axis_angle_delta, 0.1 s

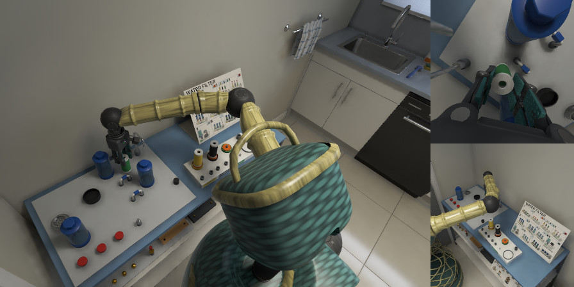R 740 167 114, 0 0 -100, -67 74 0, 36. Camera -1 203 986, 56 -39 -73, -46 -88 11

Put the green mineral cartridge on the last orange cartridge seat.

position: -0.1 -0.3 4.1; rotation: 0.03 -0.01 -1.00 1.3; gripper: 2.3
